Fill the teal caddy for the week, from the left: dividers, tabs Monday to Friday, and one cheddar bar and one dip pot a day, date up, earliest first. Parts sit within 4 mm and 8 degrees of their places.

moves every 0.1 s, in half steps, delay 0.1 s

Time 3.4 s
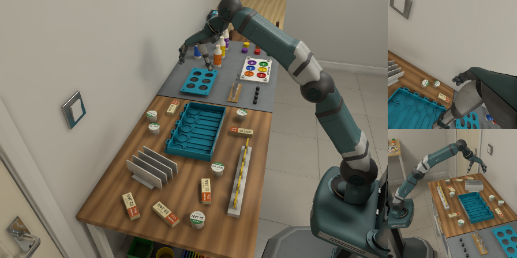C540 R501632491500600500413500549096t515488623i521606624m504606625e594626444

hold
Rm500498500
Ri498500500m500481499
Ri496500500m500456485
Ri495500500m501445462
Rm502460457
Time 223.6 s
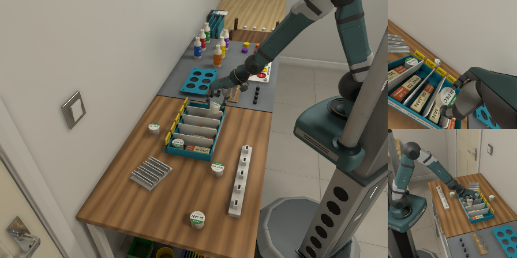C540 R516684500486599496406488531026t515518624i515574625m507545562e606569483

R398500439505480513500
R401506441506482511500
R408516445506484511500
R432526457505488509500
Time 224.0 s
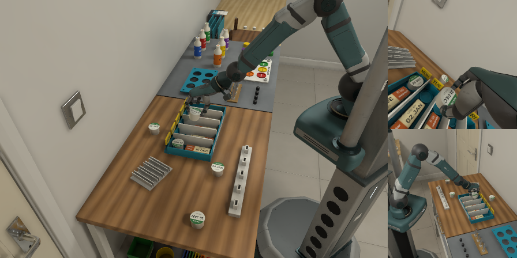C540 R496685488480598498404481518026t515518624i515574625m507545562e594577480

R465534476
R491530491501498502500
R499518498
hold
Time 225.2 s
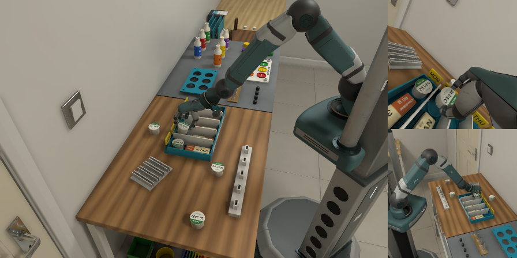C540 R488700484477597498404477515026t515518624i515573625m507545562e583586480

R501534502
R501524502
R502514499
hold
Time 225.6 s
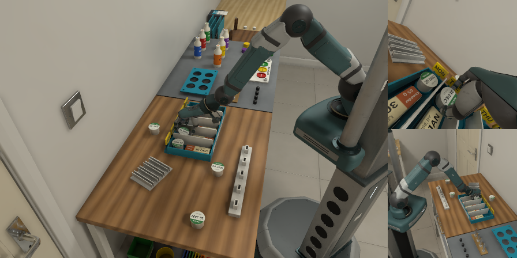C540 R488706484477597498404477515026t515518624i515573625m507545562e580589480

hold
hold
Rt501504500i500496500
Rt501500500i500499500
Rt500498500i500502500
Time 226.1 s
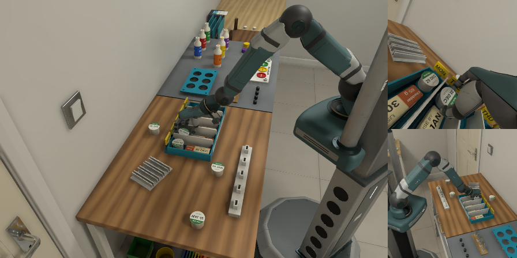C540 R488706484477597498404477515028t516517624i515574626m507545562e579589480

Rt499496500i500504500
Rt499495500i500506500m500499503
Rt500497500i500505500m500499507
Rm500499508
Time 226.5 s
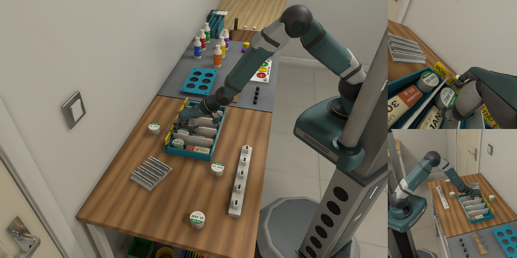C540 R488706484477597498404477515034t515512624i515580625m507544566e579589480

Rm500499507
Rm500500505
hold
R501494502
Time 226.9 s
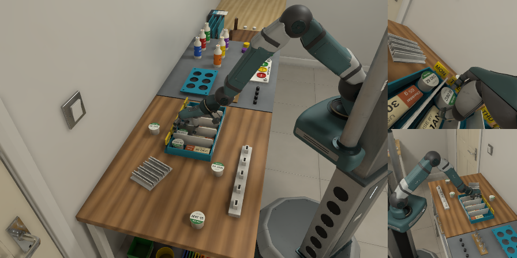C540 R488706484477597498404477515035t515512624i515581625m507543573e579589480

R501484502
R502464499m500500501
R506440495501498497500
R517430480500496496500
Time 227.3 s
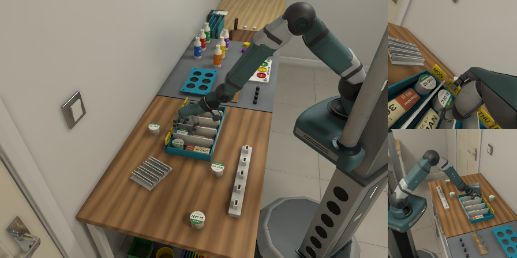C540 R489699484477597498404478514035t515512624i515581625m506544574e584585480

R533438455501490493500
R548462432502484490500
R554482417503482489500
R557494411502480487500
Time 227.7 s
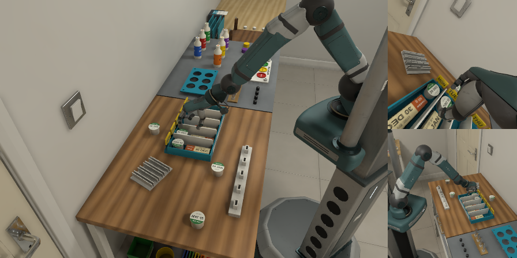C540 R498690472483599497402483505035t515512624i515581625m506544574e593577475

R558498408502480487500
R559500406501480486500
R559502406501480486500
R557504407501480488500
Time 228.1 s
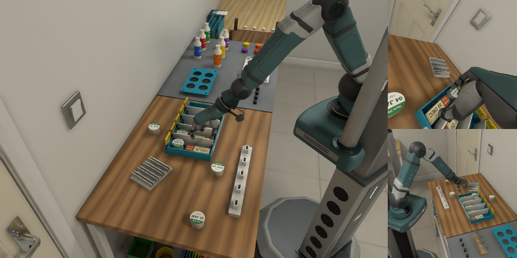C540 R510690454493600497401492490035t515512624i515581625m506544574e599573469

R556508409501480488500
R549524425502482490500
R535546446501488493500
R519558467500494496500
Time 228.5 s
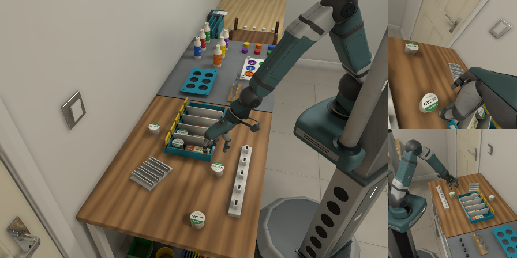C540 R520695439499600498402499478035t515512624i515581625m506544574e600573464

R508550485
R502530495
R501512497500500500500
hold
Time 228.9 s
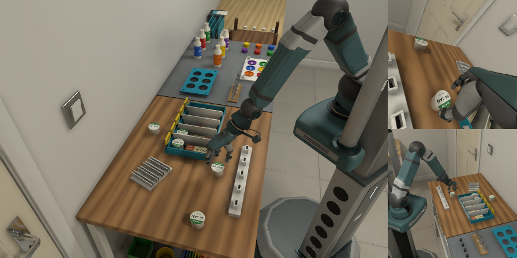C540 R521702437500600498403500477035t515512624i515581625m506544574e595576462

hold
hold
R502512499t500498500i500502500
R501524497
R499532498
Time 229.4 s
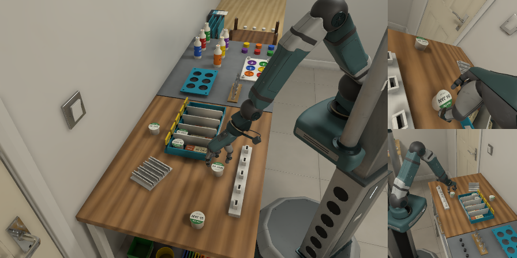C540 R521705437501600498403500477037t515511624i515582625m506544574e594578461

R500528500
R501518502
R500506500
hold
